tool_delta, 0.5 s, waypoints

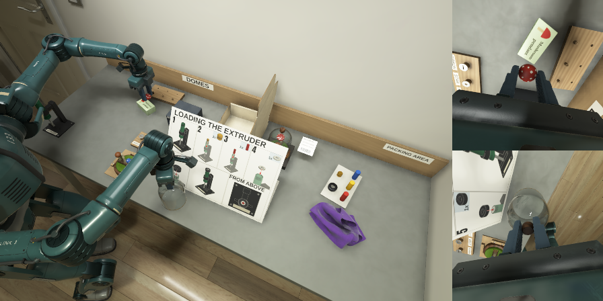R -182 783 452, -2 100 1, 14 1 -99, 20. L -347 829 921, 1 100 0, 45 -1 90, 32. Base. Camera 939, 0 80 60, 100 0 0

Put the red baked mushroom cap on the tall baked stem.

R500500499500500500480 L444327458501500500469 B500500500
